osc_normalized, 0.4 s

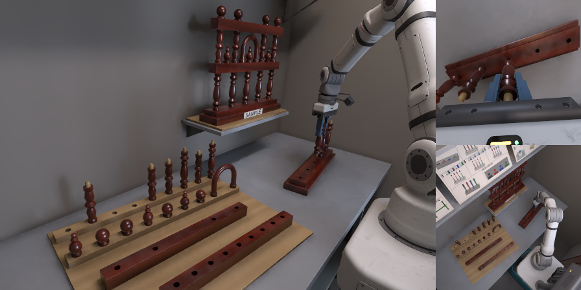R 442 -384 176, 0 0 -100, 12 99 0, 24. Base. Camera 94 684 494, 59 -72 -36, -76 -65 6

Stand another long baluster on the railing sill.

[0.013, 0.005, -0.062, 0.000, 0.000, 0.000, 1.00, 0.000, 0.000, 0.000]
